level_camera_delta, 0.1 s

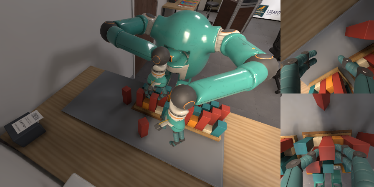R 86 504 451, 0 100 -1, -90 0 43, 33, tips 0 -25 145, 12 24 146, -12 24 146. L 133 514 250, 1 100 0, -43 0 90, 55, tips 0 37 145, 12 -35 147, -12 -35 146. Base. Camera 1406, 2 73 68, 100 -2 0

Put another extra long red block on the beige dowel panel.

R500502500500499500487t500500500i500500500 L498496501500500500501t500500500i500500500 B500500500
